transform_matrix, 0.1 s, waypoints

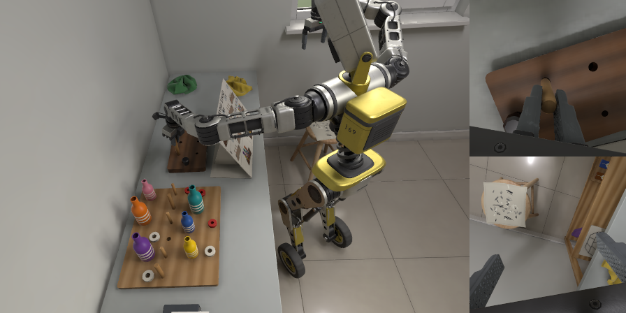R 498 -238 362, 0 0 -100, 0 100 0, 110. L 481 555 115, 17 11 -98, 51 -86 0, 15. Base. Camera -506 743 1003, 62 -31 -73, -49 -87 -5
right matrix: -1.000 0.000 0.000 0.498 0.000 1.000 0.000 -0.238 0.000 0.000 -1.000 0.362; gripper: 0.110
left matrix: 0.841 0.513 0.171 0.481 0.502 -0.858 0.105 0.555 0.201 -0.002 -0.980 0.115; gripper: 0.015
base: 0.000 0.000 0.000

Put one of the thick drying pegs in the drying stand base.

left matrix: 0.840 0.514 0.177 0.482 0.501 -0.858 0.113 0.556 0.210 -0.006 -0.978 0.107; gripper: 0.000
